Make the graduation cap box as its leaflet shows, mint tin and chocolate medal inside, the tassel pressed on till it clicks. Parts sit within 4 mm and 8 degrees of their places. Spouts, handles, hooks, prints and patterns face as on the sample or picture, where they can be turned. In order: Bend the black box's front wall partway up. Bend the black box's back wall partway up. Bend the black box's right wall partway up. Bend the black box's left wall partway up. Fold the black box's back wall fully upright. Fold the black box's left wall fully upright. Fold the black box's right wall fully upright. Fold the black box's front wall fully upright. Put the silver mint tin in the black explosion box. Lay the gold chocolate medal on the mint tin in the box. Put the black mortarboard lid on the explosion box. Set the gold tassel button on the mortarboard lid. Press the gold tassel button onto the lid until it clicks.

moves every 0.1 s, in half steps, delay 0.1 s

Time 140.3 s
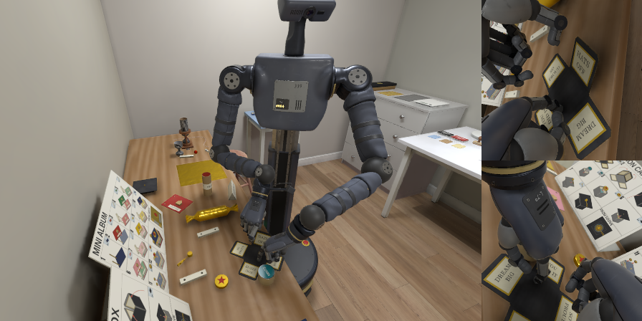C529 R513664407498600495459495409030t516515607i516578608m506544574r490540566l479539560e476628496 L529674383499594467592489464000t533422595i529389621m505460564r490463559l478463555e616609427

L503490501
L501478502i502502500
R499498498t500503499i500497500 L501472502500498500500i499501500
R494490489501494497500t500503500i500497499r500500499l500500499 L506476506501488504500i498500500
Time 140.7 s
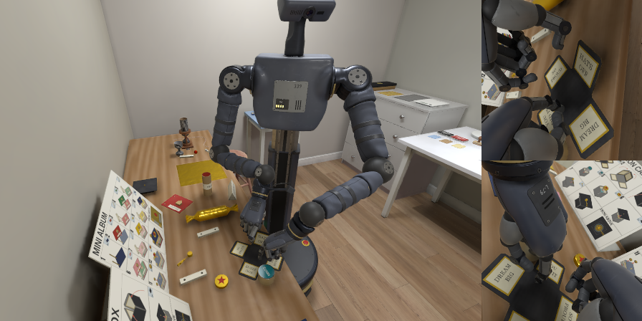C529 R513664407498600495459495409030t516516607i516578608m506544574r490540566l479539560e476628496 L529670383500594467592487464000t533422595i531391621m505460564r490463559l478463555e618608427

R489484478503488497500t500502499i500498500r500501500 L511482513501476510500i498499500
R479496463506486498500r500501500 L514490523502470512500
R473514450506484498500r500500501 L517496526502468512500
R471524444505484496500 L519502532502470512500
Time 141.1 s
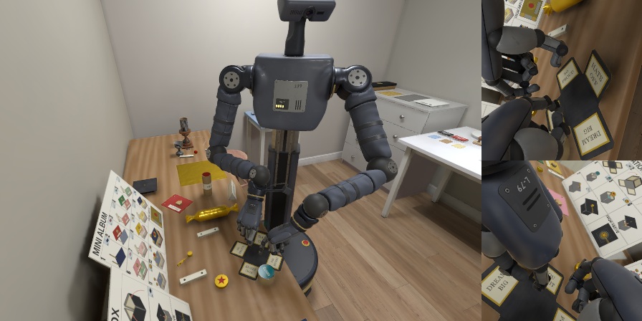C529 R509664399500600499469499405027t516518606i516576608m506544574r490541566l479539559e471626490 L532667388499595468599495484000t533422595i529390621m505460564r490463559l478463555e625612433

R471528444505484496500l500500501 L516504535502470512500
R475526443504486499500e481484456 L514504537504470511500
R479524444502488499500e489484453 L513504538504470511500
R487522447502490499500r500500499e498486456 L509510535502470512500
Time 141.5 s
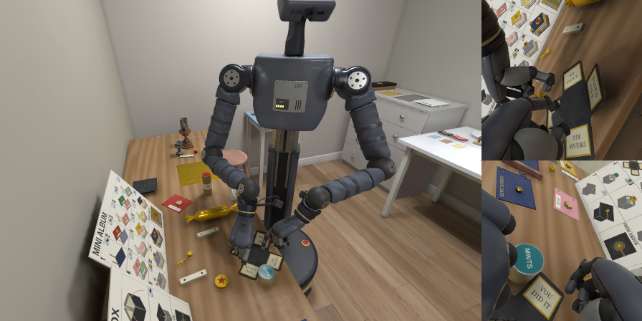C529 R504670386501600502479503402027t516518606i516576608m506544574r490540567l479539560e468623480 L535668396498595470600505507000t533422595i529390621m505460564r490463559l478463555e631617446

R495520453502492499500 L504514532502468512500
R498522469503494501500 L501522527503468509500
R499526484503496501500 L498526520503472509500
R500518494 L497518511500484506500
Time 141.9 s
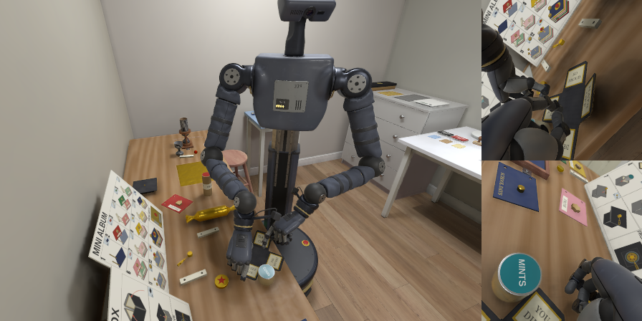C529 R503675379501600505484505401027t516518606i516576608m506544574r490540566l479539560e470621473 L536672401496596471594513531000t533422595i529390621m505460564r490463559l478463555e629624461

hold
R500500500
hold
R500502500 L500502500
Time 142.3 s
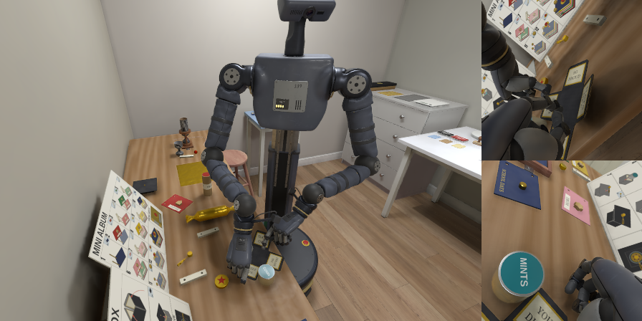C529 R503676379501600505484505401027t516518606i516576608m506544574r490540566l479539560e470621473 L536673402496596471594514533000t533422595i529390621m505460564r490463559l478463555e629624463

R501512502 L501514502
R501522502500498500500 L503526501
R503520503 L503530501
R504512505 L500524500
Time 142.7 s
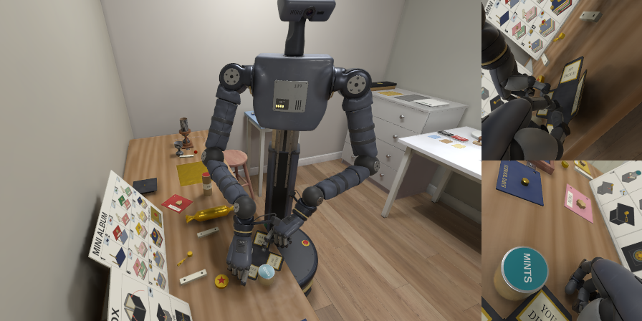C529 R503679379501600505485505401027t516518606i516576608m506544574r490540566l479539560e471621473 L536678402496596471594514532000t533422595i529390621m505460564r490463559l478463555e628624463

R505506509 L500512500
R505502515 L503508501
R505502515 L500506500501498497500
R504502513 L500506500i501502501
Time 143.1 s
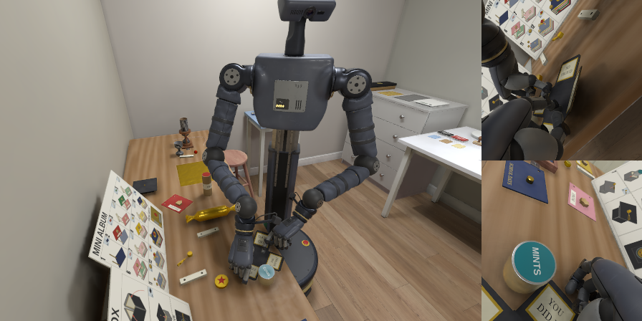C529 R504680382501600504485504401027t516518606i516576607m506544574r490540566l479539560e471622475 L536679402495595470593515532000t533422595i528389620m505460564r490463559l478463555e628624463

R505498509
R502494506 Li502502501
R501490504i500496499 Li502503501
R503486503i501495499
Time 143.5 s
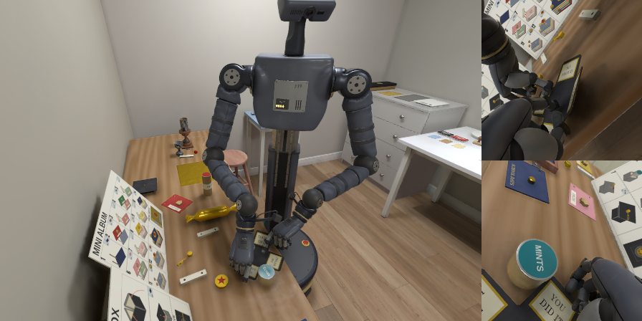C529 R505679383500600504485504401028t516518606i516579608m506544574r490540566l479539560e471622476 L536678402495595470593515533000t533422595i528389621m505460564r490463559l478463555e628625464

R504480507i501494499 Li502503502
R506474513
R509468520i501493498
R514466529i501492498 Li501501500
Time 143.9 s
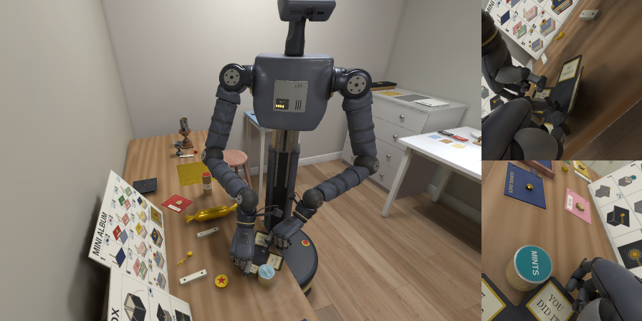C529 R505673384500600504485504401029t516518606i516580609m506544574r490540566l479539560e470622477 L536678402494595470593516533000t533422595i529390622m505460564r490463559l478463555e628625464

R516470537i501491498
R517474539i501492498
R509482520 Li501502501
R497486499i500497500 Li501503501
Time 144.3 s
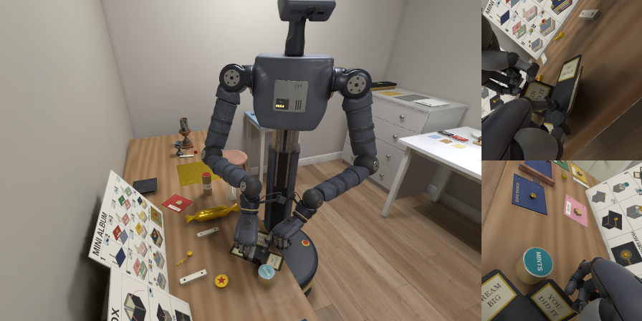C529 R509666391501600504485504401024t516518606i517571606m506544574r490540566l479539560e468623482 L536678402495595470593515533000t533422595i529389621m505460564r490463559l478463555e628625464

R495490491i500500501
Ri499503501
R499500498i499505501 Li501504501
hold
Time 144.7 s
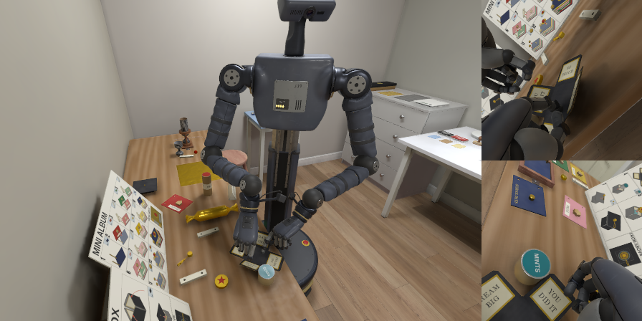C529 R508665390501600505485505401025t516518606i517572607m506544574r490540566l479539560e468623481 L536678402495595470593515533000t533422595i529389621m505460564r490463559l478463555e628625464

hold
hold
R493492504497486499500t500498501i500503500e472490503
R484488509495472497500 Li502504502
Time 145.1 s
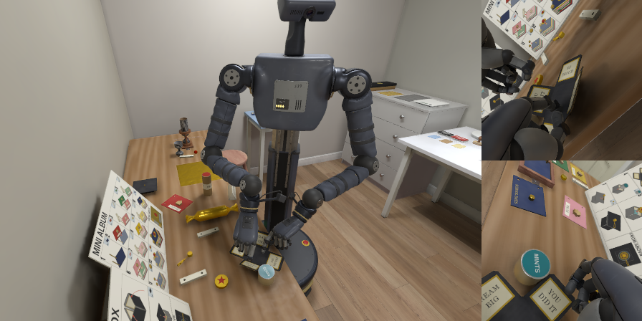C529 R508664391501600504489504401027t516518606i516576607m506544574r490540566l479539560e466622481 L536678402495595470593515533000t533422595i529389621m505460564r490463559l478463555e628625464

R475500514495466497500
R473514520497466497500t500499500
R471518520497466497500
R471520520496466499500
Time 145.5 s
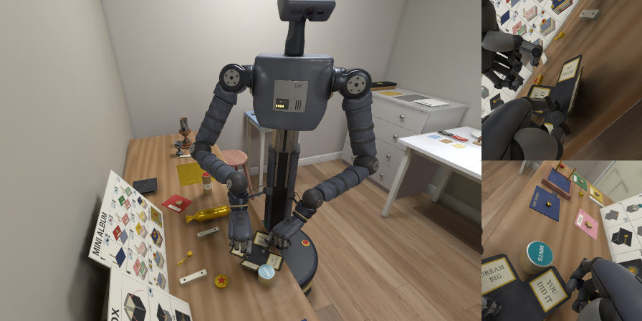C529 R503665394502600501512501401030t516516607i516578607m506544574r490540566l479539560e456619484 L536678402495595470593515533000t533422595i529390622m505460564r490463559l478463555e628625464

R469522521496466499500
R469520521497466497500
R471518520495466497500
R473520520496466499500
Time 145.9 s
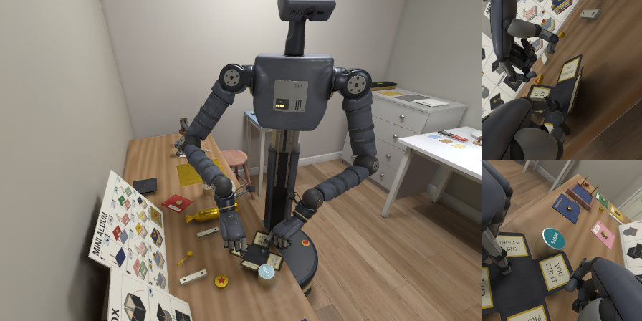C529 R496669399502600498538498407030t516516607i516578607m506544574r490540566l479539560e445612488 L536678402495595470593516533000t533422595i529390622m505460564r490463559l478463555e628625464

R480528517496466499500 Li501503501
R489534512496470499500
R496534506498482501500
R498530501500494500500 Li501503500
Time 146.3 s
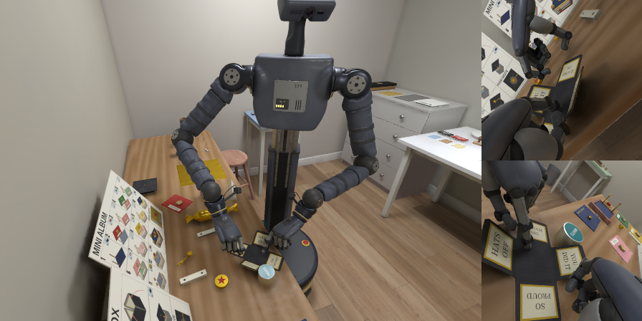C529 R493677402503600496559495419030t516516607i516578607m506544574r490540566l479539560e437606488 L536678402495595470593516533000t533422595i529390622m505460564r490463559l478463555e628625464

R502522499
R504512499 Li501504501
R508504497 Li501505502
R511502494
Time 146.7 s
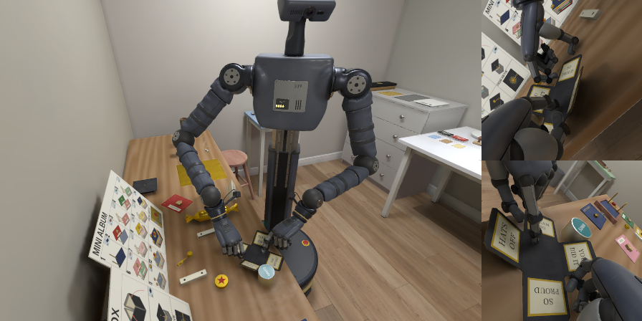C529 R493680402503600496559495420030t516516607i516578607m506544574r490540566l479539560e439607487 L536678402495595470593515533000t533422595i529389621m505460564r490463559l478463555e628625464

R511502494
R511500494
R507498496
R507494496
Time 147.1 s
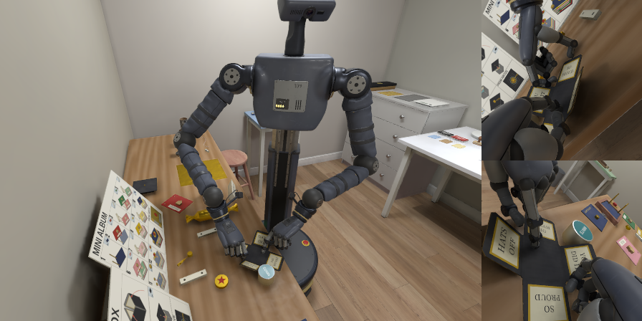C529 R495680401503600496559495419031t515515607i516578607m506544574r490540566l479539560e440608486 L536678402495595470593515533000t533422595i529390621m505460564r490463559l478463555e628625464

R507488496
R509482495
R511478494t502502499
R515472493
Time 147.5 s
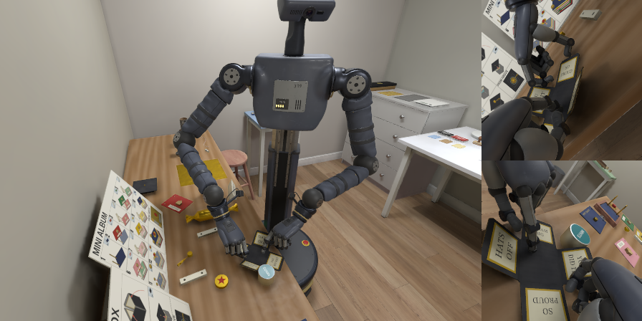C529 R496676400503600496559495420032t514514608i516578607m506544574r490540566l479539560e440607486 L535678402495595470593515533000t533422595i529390621m505460564r490463559l478463555e628625464

R524466490
R534462487t503503499
R541464482
R542472482t504503499
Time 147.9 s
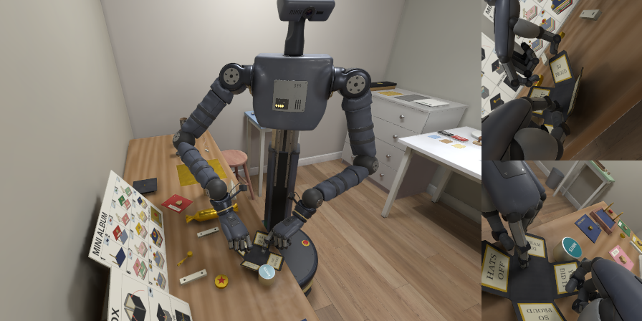C529 R501668398503600496559495420031t515515607i516578607m506544574r490540566l479539560e440607484 L535678402495595470593515533000t533422595i528391621m505460564r490463559l478463555e628625464

R524482490
R502488499
R492490503t500499500
Rt498499500 Li501504502
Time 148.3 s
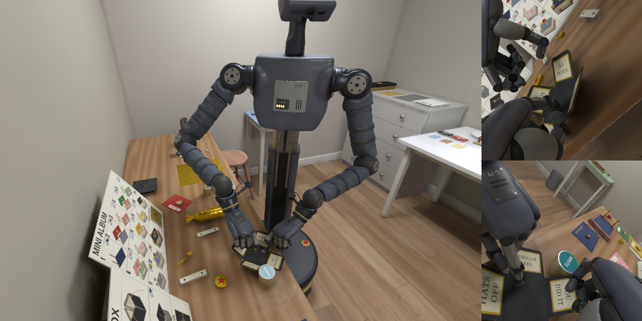C529 R503664397503600496559495420029t518517606i516578607m506544574r490540566l479539560e441608482 L536678402495595470593516533000t533422595i529390621m505460564r490463559l478463555e628625464

Rt498498500
hold
hold
hold
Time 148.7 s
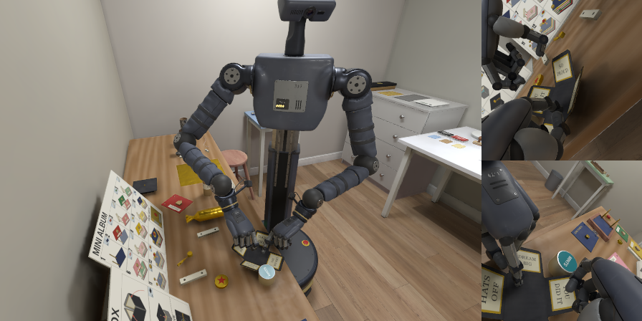C529 R503664397503600496559495419030t516516607i516578607m506544574r490540566l479539560e441608483 L536678402495595470593516533000t533422595i529390622m505460564r490463559l478463555e628625464

hold
R497500499
Li502503501
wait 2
L503498501
L503488501
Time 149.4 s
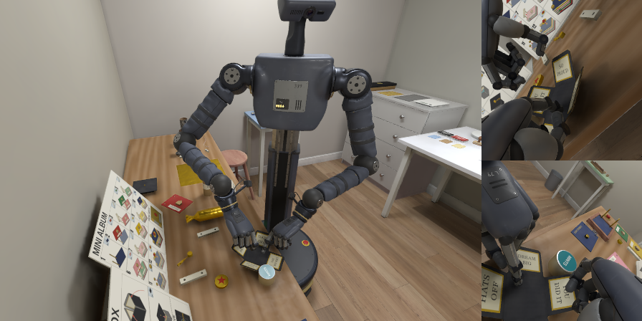C529 R503664397503600496559495419030t516516607i516578607m506544574r490540566l479539560e441607483 L536678402495595470593515533000t533422595i529390622m505460564r490463559l478463555e628625464

L500478500
R502500499500498500500t500503499i500498500 L499472498501500497500i499500499
R515494495501486502500t500503500i500497500l500500499 L497472503508492497500i498498499
R530490488501472504500t500502500 L494476508515486499500i499497499
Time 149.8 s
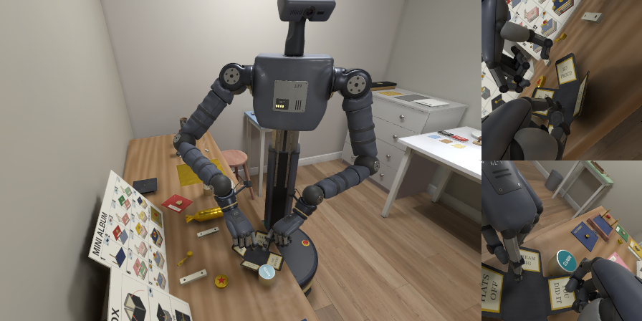C529 R503664397503600496561495421028t516517606i516577607m506544574r490540566l479539560e441607481 L536673402497596472593513534000t533422595i530393622m505460564r490463559l478463555e628625463

R541500484501466504500t500503500i500497500m500500499 L489482512516482499500
R547514484501464504500t501500500i500500501m501500500l501500500 L485486513518482496500i500499500
R551518483502464506500i500501500m500500501 L478488516518482496500
R553518482502466506500t500499500i500501500m500500501 L476490516516480497500
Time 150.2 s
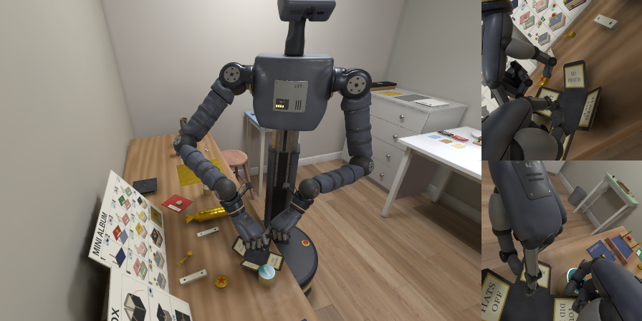C529 R513665394500600497579498439025t516519607i516575608m506544574r490540566l479539559e446606469 L533670406501599485588506547000t533422595i529390621m505460564r490463559l478463555e621627466

R553518482503466503500 L476492516515480495500e463506497
R553518482503464503500 L476492516515482495500e470500480
R553518482501464504500 L478496511515482495500e475498475
R551520483503466503500 L480500511517482494500e474498477
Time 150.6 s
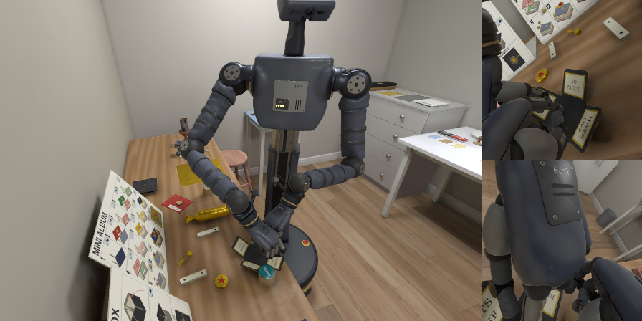C529 R524669390498600499593502463026t516519607i516575607m506544575r490540566l479539559e457606457 L528668410506600497580497560000t533422595i529390622m505460564r490463559l478463555e614628463

R539528485503468503500 L486506509516482492500e470500487
R525532487503470503500 L490512508515482493500e470502497
R513522494501482502500 L495508504
L499502503502498499500
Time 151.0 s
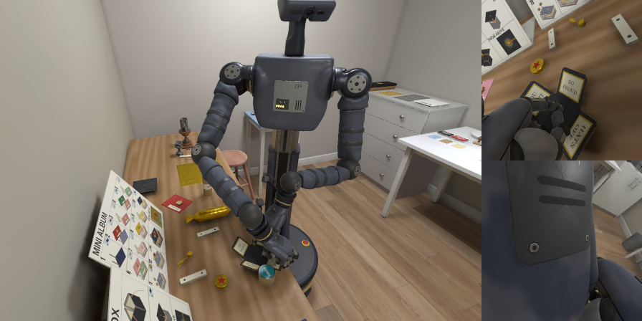C529 R532675387495600501599505484026t516519607i516575607m506544575r490540566l479539559e467605450 L525669412510599509571487569000t533422595i529390622m505460564r490463559l478463555e609628461

hold
hold
R500502500
hold
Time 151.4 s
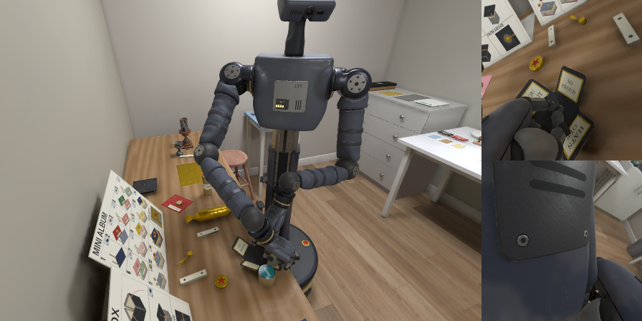C529 R532676387495600500599505486026t516519607i516575607m506544575r490540566l479539559e468605450 L525670412510599510571486569000t533422595i529390622m505460564r490463559l478463555e608628462

R500506500 L499508498
R500518500 L497522497
R500522500 L497528499
R498516501 L500526500
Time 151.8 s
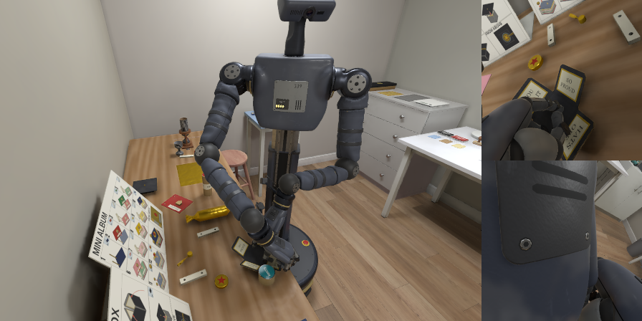C529 R532678387495600500599505486026t516519607i516575607m506544575r490540566l479539559e469606450 L525672412510599510571486569000t533422595i529390622m505460564r490463559l478463555e608628462

R492508503 L500518500
R487504506
R484502508
R483502506
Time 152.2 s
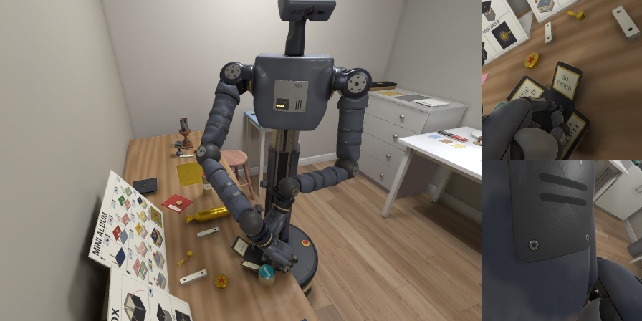C529 R531680388495600500599505486026t516519607i516575607m506544575r490540566l479539559e468607451 L525675412508599509571488569000t533422595i529390622m505460564r490463559l478463555e608628462

R486500502
R492498503 Li500499499
R494492502
R494488502
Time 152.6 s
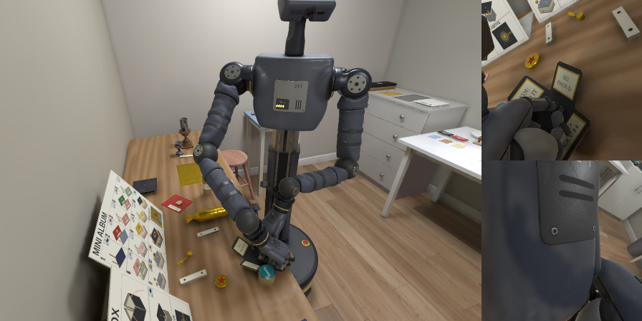C529 R529680389495600500599505486027t516519607i516578608m506544575r490540566l479539559e466607452 L525675411508599509571488569000t533422595i529390622m505460564r490463559l478463555e608628463

R492484503i500496500
R489478504i501495499
R483472506
R474466511i501494498 Li499500500
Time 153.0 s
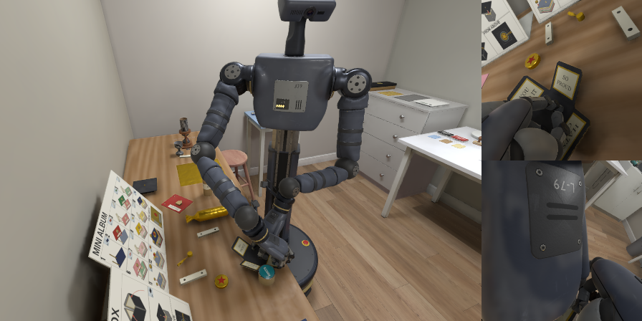C529 R528676389495600500599505486028t516518607i516579609m506544575r490540566l479539559e464606453 L525675411508599509571488569000t533422595i529390621m505460564r490463559l478463555e608628463

R466464513i501494499 Li499501501
R461466515i501495499 Li499502501
R472474511i500497500e467484509 Li499503501
R494482502 Li499504502
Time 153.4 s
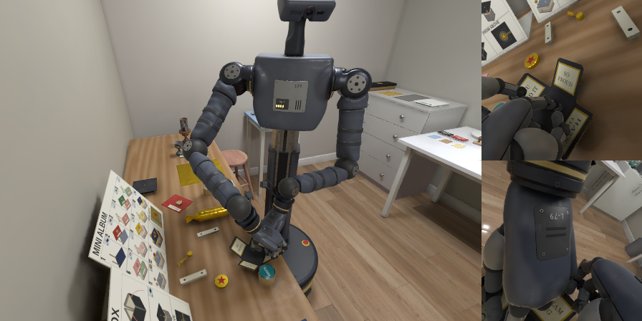C529 R521668392495600500599505486025t516518607i517574607m506544575r490540566l479539559e455603456 L525675411508599509571488569000t533422595i529387620m505460564r490463559l478463555e608628462

R507486496
Ri500502500
R501498497i499503500 Li500505502
hold
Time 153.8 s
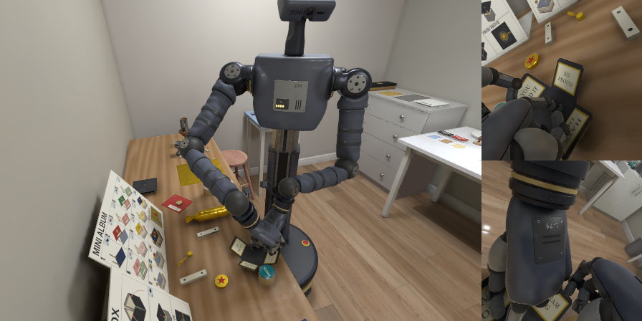C529 R521665392495600500599505486024t516519607i517573607m506544575r490540566l479539559e454602455 L524675411508599509571488569000t533422595i529388621m505460564r490463559l478463555e608628462

hold
Ri500501500 Li499505502
R502500499 Li499505502
Li499506502
R502500499
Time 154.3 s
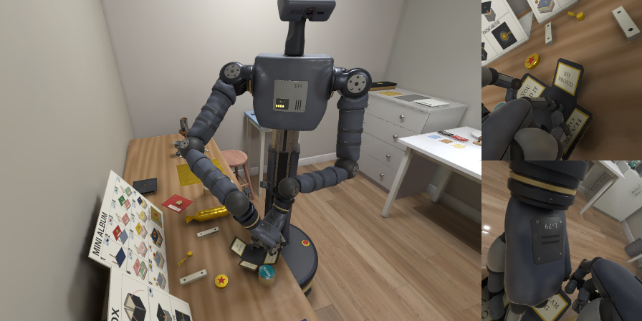C529 R521665392495600500599505486026t516519607i516576607m506544575r490540566l479539559e454602455 L524675411508599509571488569000t533422595i529388621m505460564r490463559l478463555e608628462

hold
Li499507502
hold
Ri500500501 Li499507502
Rt514507503i500508504m500500505r500500502 Li499507502
Rt538525501i501530508m499509529r500500517l500499504 Li499506502
Rt549545490i503554497m497551550r496527548l496507529 Li499506502
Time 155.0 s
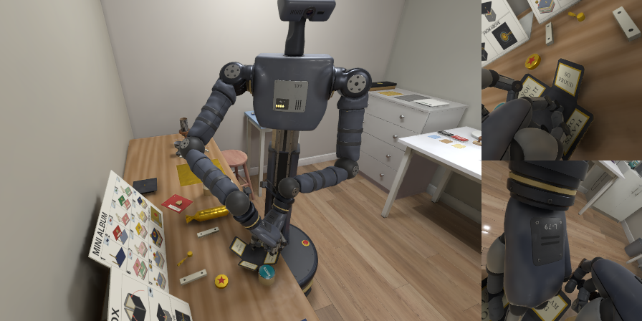C529 R521665392495600500599505486024t533526610i516587613m506544585r490539571l479538560e454602455 L524675411508599509571488570000t533422595i529391621m505460564r490463559l478463555e608628462

Rt537559475i509554486m498595530r492578546l487541544 Li499506502
Rt511562464i509535483m499594499r493598515l479577523
Rt499552464i507514489r496576484l482572499 Li500507503
Rt498539466i503502498m501518487r501524488l495538487 Lm500499502
